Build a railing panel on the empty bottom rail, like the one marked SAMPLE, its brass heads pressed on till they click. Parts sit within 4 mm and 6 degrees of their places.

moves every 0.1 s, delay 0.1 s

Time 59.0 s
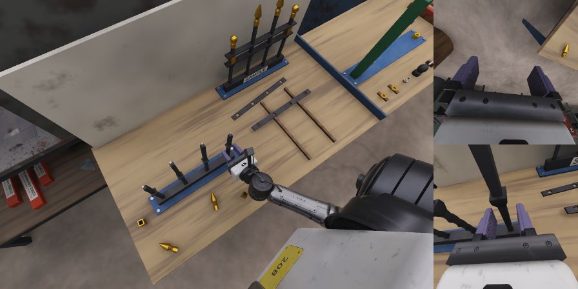C569 R513679316447528580584501555040e608648245 L394647181500600500571500571094e431611109 E455569

R528496482493506501500
R528503497489510501510
R528509509486513502500
R528512514485513502500
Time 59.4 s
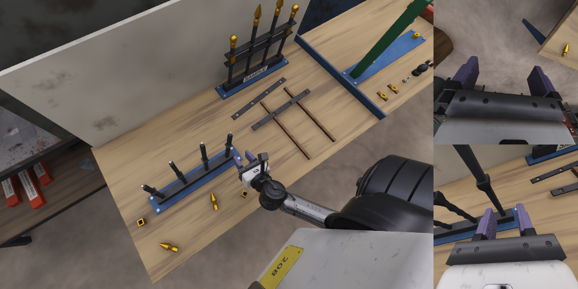C569 R524678310455537582589507545040e616642237 L394647181500600500571500571094e431611109 E455569

R529515517486513501500
R530516520486513501500
R530516523485513501500
R530515525485513501500
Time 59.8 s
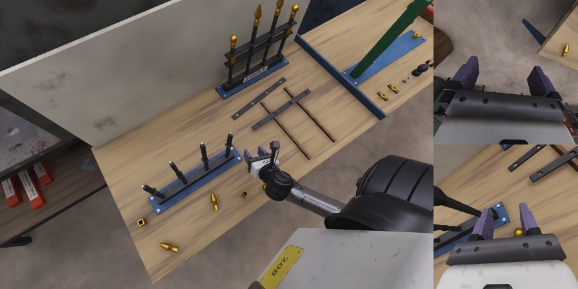C569 R538686319471555578596518522050e620640244 L394647181500600500571500571094e431611109 E455569

R529515527486514501500e505499521
R528514528486514501500e503500523
R526512529486514501500e504499527
R527510532486513501500e504498531
